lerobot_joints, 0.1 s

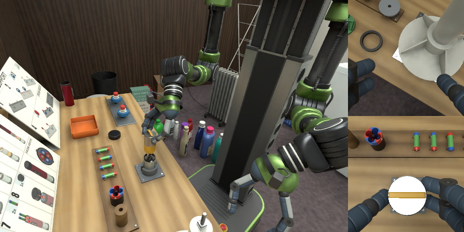R joints -18 -8 120 22 -70 108, 506 -78 170, 49 -12 -86, -19 -98 2, 33, tips 0 -25 145, 12 25 146, -12 25 147. L joints 22 -7 118 46 -90 74, 511 290 170, 52 8 -85, 16 -99 0, 69, tips 0 44 146, 12 -43 147, -12 -43 147. Torso joints 666. Base. Camera 826 335 573, -61 -60 -52, -74 67 8
{"right_j1.pos": -18.2, "right_j2.pos": -8.1, "right_j3.pos": 120.1, "right_j4.pos": 22.5, "right_j5.pos": -69.8, "right_j6.pos": 108.1, "right_grip.pos": 26, "right_thumb_x.pos": 0.0, "right_thumb_y.pos": -24.7, "right_thumb_z.pos": 144.9, "right_index_x.pos": 11.5, "right_index_y.pos": 25.1, "right_index_z.pos": 146.1, "right_middle_x.pos": -11.5, "right_middle_y.pos": 25.3, "right_middle_z.pos": 146.6, "left_j1.pos": 21.7, "left_j2.pos": -7.0, "left_j3.pos": 118.2, "left_j4.pos": 45.7, "left_j5.pos": -89.9, "left_j6.pos": 74.4, "left_grip.pos": 55, "left_thumb_x.pos": 0.0, "left_thumb_y.pos": 44.0, "left_thumb_z.pos": 145.7, "left_index_x.pos": 11.5, "left_index_y.pos": -42.6, "left_index_z.pos": 146.7, "left_middle_x.pos": -11.5, "left_middle_y.pos": -42.6, "left_middle_z.pos": 146.7, "t1.pos": 666.1, "forward.pos": 0.0, "left.pos": 0.0, "turn_left.pos": 0.0}

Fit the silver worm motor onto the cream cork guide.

{"right_j1.pos": -18.2, "right_j2.pos": -8.8, "right_j3.pos": 117.4, "right_j4.pos": 23.0, "right_j5.pos": -66.6, "right_j6.pos": 106.6, "right_grip.pos": 14, "right_thumb_x.pos": 0.0, "right_thumb_y.pos": -12.4, "right_thumb_z.pos": 141.2, "right_index_x.pos": 11.5, "right_index_y.pos": 16.2, "right_index_z.pos": 144.0, "right_middle_x.pos": -11.5, "right_middle_y.pos": 14.6, "right_middle_z.pos": 143.8, "left_j1.pos": 21.7, "left_j2.pos": -7.0, "left_j3.pos": 118.2, "left_j4.pos": 45.7, "left_j5.pos": -89.9, "left_j6.pos": 74.4, "left_grip.pos": 55, "left_thumb_x.pos": 0.0, "left_thumb_y.pos": 44.3, "left_thumb_z.pos": 145.7, "left_index_x.pos": 11.5, "left_index_y.pos": -42.9, "left_index_z.pos": 146.7, "left_middle_x.pos": -11.5, "left_middle_y.pos": -42.9, "left_middle_z.pos": 146.7, "t1.pos": 666.1, "forward.pos": 0.0, "left.pos": 0.0, "turn_left.pos": 0.0}
